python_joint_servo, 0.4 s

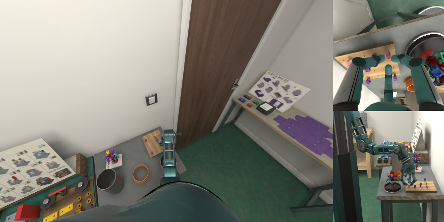R joints -20 15 83 -3 -62 -160, 488 173 63, -10 15 -98, -99 -8 9, 19, tips 0 -18 151, 14 8 151, -16 9 151. Torso joints 835. Base. Head 20 47. Camera 105 27 880, 64 23 -73, 34 -94 0
arm.servo_j([-0.356, 0.257, 1.440, -0.051, -1.075, -2.791])
arm.gripper.move(0.019)
arm.move_thumb(0.000, -0.018, 0.151)
arm.move_index(0.014, 0.008, 0.151)
arm.move_middle(-0.016, 0.009, 0.151)
torso.move(0.835)
base.move(0.000, 0.000, 0.000)
head.move(0.348, 0.819)

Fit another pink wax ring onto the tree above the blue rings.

arm.servo_j([-0.364, 0.258, 1.388, -0.061, -1.023, -2.783])
arm.gripper.move(0.023)
arm.move_thumb(0.000, -0.019, 0.152)
arm.move_index(0.017, 0.010, 0.152)
arm.move_middle(-0.017, 0.010, 0.152)
head.move(0.350, 0.820)
